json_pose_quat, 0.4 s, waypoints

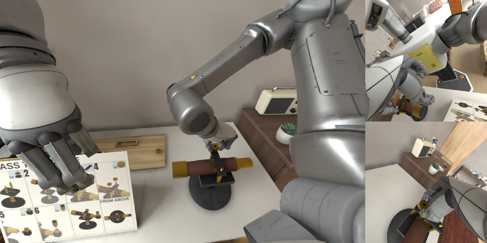R 356 -243 238, 6 -5 -100, -2 -100 5, 19, tips 16 33 134, 26 69 135, 6 66 135, -11 46 60. L 305 96 403, 0 0 -100, 94 35 0, 59, tips 12 -14 134, 26 -89 135, 7 -89 135, -11 -44 72. Base. Head -21 39. Camera 135 -31 586, 72 -28 -63, -36 -93 0
{"right": {"position": [0.356, -0.243, 0.238], "rotation": [0.023, 0.999, -0.010, 0.033], "gripper": 0.019, "thumb": [0.016, 0.033, 0.134], "index": [0.026, 0.069, 0.135], "middle": [0.006, 0.066, 0.135], "ring": [-0.011, 0.046, 0.060]}, "left": {"position": [0.305, 0.096, 0.403], "rotation": [0.002, -0.572, -0.820, -0.001], "gripper": 0.059, "thumb": [0.012, -0.014, 0.134], "index": [0.026, -0.089, 0.135], "middle": [0.007, -0.089, 0.135], "ring": [-0.011, -0.044, 0.072]}, "base": [0.000, 0.000, 0.000], "head": [-0.366, 0.679]}

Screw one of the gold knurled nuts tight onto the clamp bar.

{"right": {"position": [0.356, -0.243, 0.234], "gripper": 0.004, "thumb": [0.016, 0.053, 0.128], "index": [0.024, 0.056, 0.131], "middle": [0.006, 0.061, 0.133], "ring": [-0.011, 0.045, 0.061]}, "left": {"rotation": [0.001, -0.572, -0.820, 0.000], "thumb": [0.012, -0.013, 0.134], "middle": [0.007, -0.089, 0.136], "ring": [-0.010, -0.043, 0.071]}, "head": [-0.364, 0.679]}
